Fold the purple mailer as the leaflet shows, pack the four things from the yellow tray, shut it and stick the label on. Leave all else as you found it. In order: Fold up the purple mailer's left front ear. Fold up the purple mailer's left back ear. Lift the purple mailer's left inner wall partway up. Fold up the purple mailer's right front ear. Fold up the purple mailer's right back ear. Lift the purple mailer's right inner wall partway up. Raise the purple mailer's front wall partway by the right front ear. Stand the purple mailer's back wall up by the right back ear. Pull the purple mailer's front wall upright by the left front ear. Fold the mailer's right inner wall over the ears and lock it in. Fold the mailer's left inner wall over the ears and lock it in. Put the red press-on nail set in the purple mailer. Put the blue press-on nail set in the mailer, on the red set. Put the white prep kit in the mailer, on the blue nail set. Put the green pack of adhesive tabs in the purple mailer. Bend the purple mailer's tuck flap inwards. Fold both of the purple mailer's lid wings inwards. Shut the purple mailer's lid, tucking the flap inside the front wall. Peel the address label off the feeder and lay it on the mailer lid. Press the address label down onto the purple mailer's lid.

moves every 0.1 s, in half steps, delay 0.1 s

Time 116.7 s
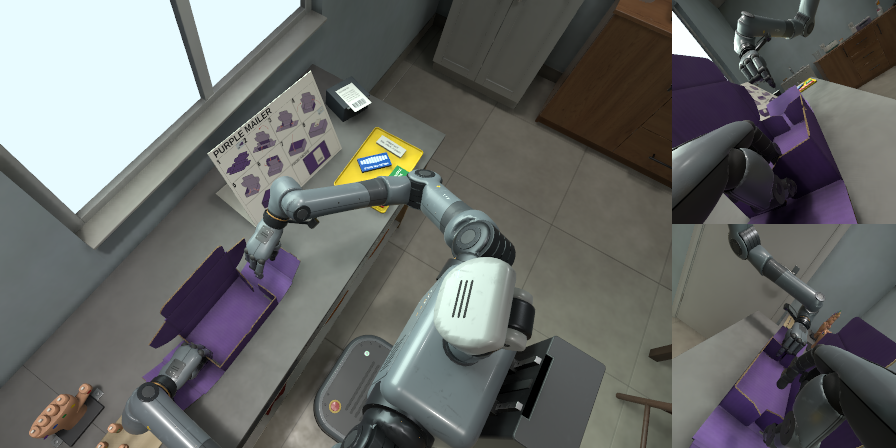C564 R468772346492599486445484418037t516511625i527584626m506544587r487539574e569737389 L431799291520593532465537414000t518460623i524447625m506455564r486457556e484751212

Rt501480497i502517497m500558528r495564540
Ri501510497r496549518
Rm500521500r498523501
Rr499512498
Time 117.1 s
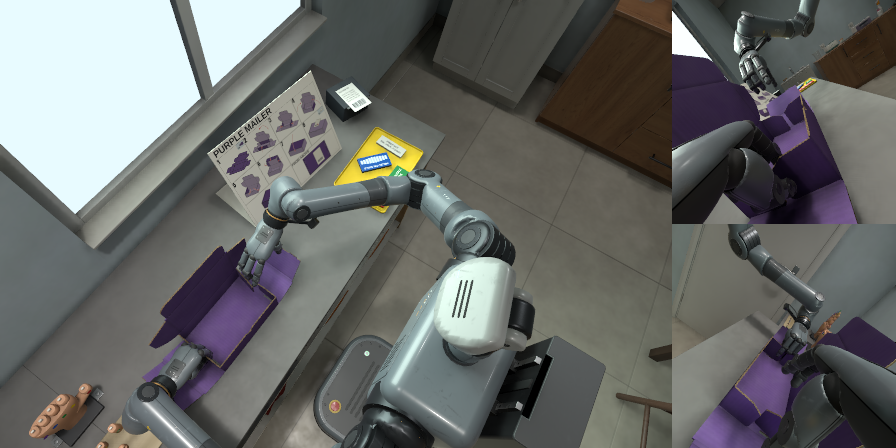C564 R468772346492599486445484418096t517488622i529606624m506603625r483598623e569737389 L431799291520593532465537414000t518460623i524447625m506455564r486457556e484751212

R496504505t500502501i499493502m500496500r500503498
R507504522497506503500t500508502i499487502m500489500r500495498
R519504538494512506500t500511502i498484501m500488500r501490499
R526504547492512506500t499513501m500488500r501489500
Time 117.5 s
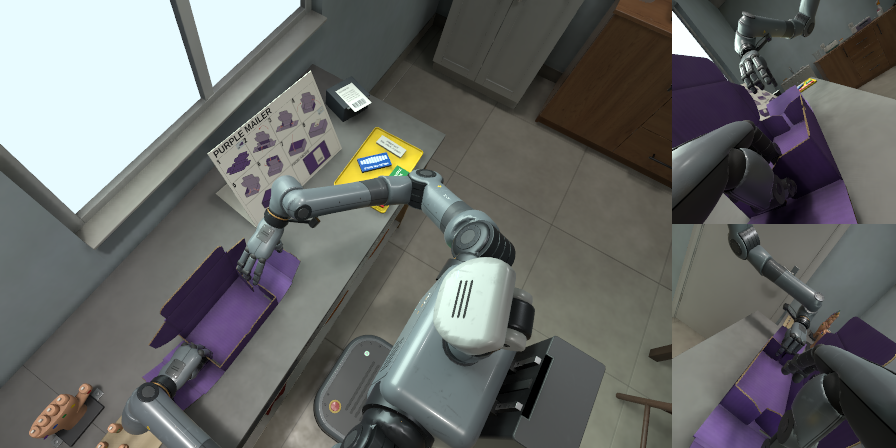C564 R470772348490598485443482420090t517491623i528597625m506599625r483599621e575737390 L431799291520593532465537414000t518460623i524447625m506455564r486457556e484751212

R526504547492512506500i499491499m500488500r501488500
R526504547493514508500i499489500m500488500r501488500
R526506547493514508500t500505498i499488500m500488500r501488500
R526504547492512506500t500509499i499488500m500488500r501488500
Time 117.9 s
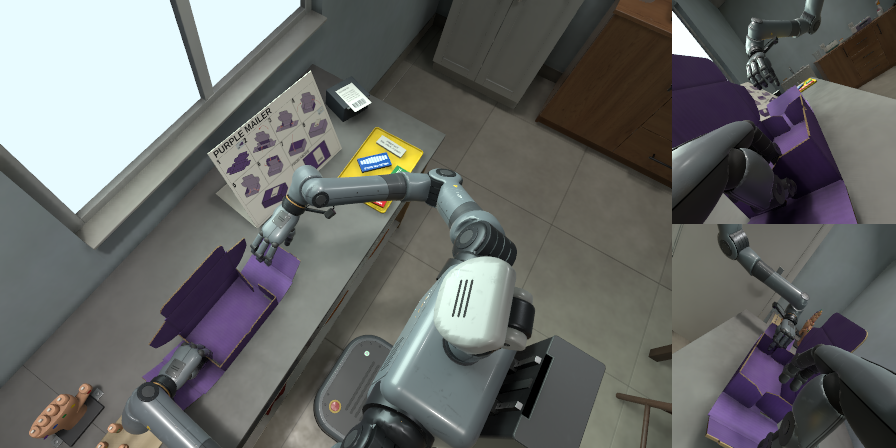C564 R477772358482596481437474427064t517503624i527583625m506584625r484584621e588738391 L431799291520593532465537414000t518460623i524447625m506455564r486457556e484751212

R524504546492512506500t500511500i499490500m500488500r501488500
R525504544494514506500t500512500i500495500m500495500r500495500
R527506545494514506500t500512500i500497500m500496500r500496500
R524506546493514508500t501500500m500499500
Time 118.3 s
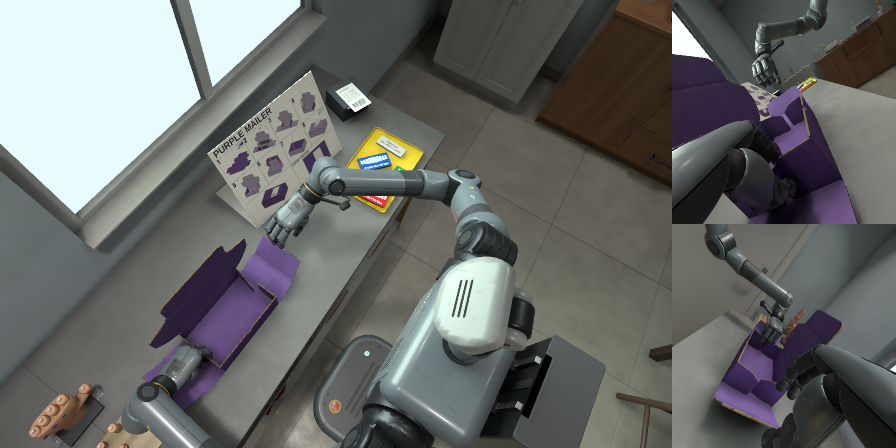C564 R484772368475594478431466436041t517515624i526572625m506573625r485573621e599737390 L431799291520593532465537414000t518460623i524447625m506455564r486457556e484751212

R524506546491514508500t500503500i500495500m500496500
R523514544492514506500t500501500i500499500m500499500e540498488
R517528536494512506500t500505500e532502488
R504540514494508504500t500502500i500501500m500500499
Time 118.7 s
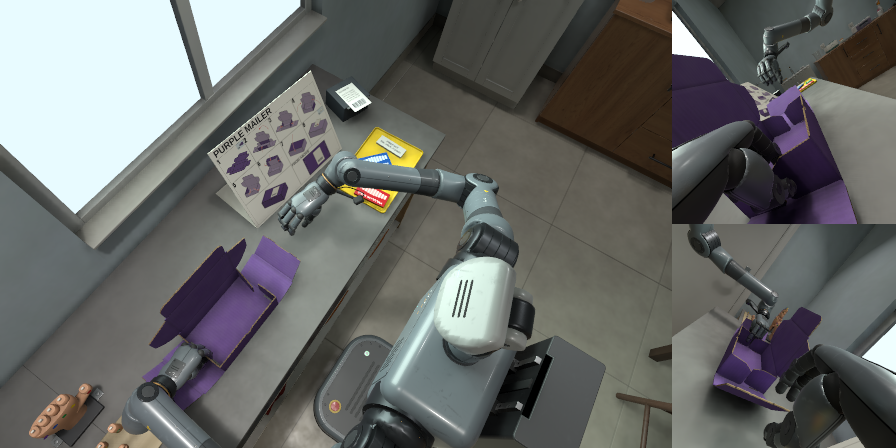C564 R490773377467591475427458445034t517519624i526569625m506570625r485571621e608737387 L431799291520593532465537414000t518460623i524447625m506455564r486457556e484750212

R491548495497504501500t500508499i500496499m500498499
R482552485t500502500i500501500m500501500
R481552481t500504500i500499500m500500501
R481550481t500499501i500503501m500501501
